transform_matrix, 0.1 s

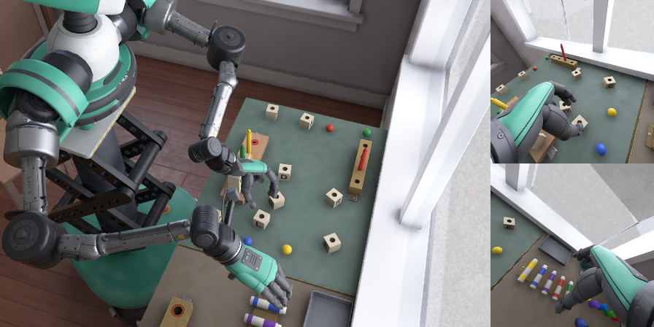R 602 -358 193, 0 -1 -100, 100 0 0, 96, tips 15 -12 123, 21 106 124, 4 106 125, -13 107 122, -28 104 102. L 533 -90 110, 35 -26 -90, -58 -81 1, 46, tips 15 -16 124, 23 -77 125, 6 -77 125, -10 -40 66, -21 -39 60. Base. Camera 708 -805 1157, -19 60 -78, 95 31 1
right matrix: -0.004 1.000 -0.002 0.602 1.000 0.004 -0.006 -0.358 -0.006 -0.002 -1.000 0.193; gripper: 0.096; thumb: 0.015 -0.012 0.123; index: 0.021 0.106 0.124; middle: 0.004 0.106 0.125; ring: -0.013 0.107 0.122; little: -0.028 0.104 0.102
left matrix: 0.735 -0.582 0.348 0.533 -0.521 -0.813 -0.259 -0.090 0.433 0.009 -0.901 0.110; gripper: 0.046; thumb: 0.015 -0.016 0.124; index: 0.023 -0.077 0.125; middle: 0.006 -0.077 0.125; ring: -0.010 -0.040 0.066; little: -0.021 -0.039 0.060
base: 0.000 0.000 0.000

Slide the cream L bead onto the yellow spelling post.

right matrix: -0.004 1.000 -0.003 0.602 1.000 0.004 -0.005 -0.358 -0.005 -0.003 -1.000 0.192
left matrix: 0.848 -0.296 0.438 0.534 -0.264 -0.955 -0.135 -0.093 0.459 -0.002 -0.889 0.081; ring: -0.010 -0.040 0.065
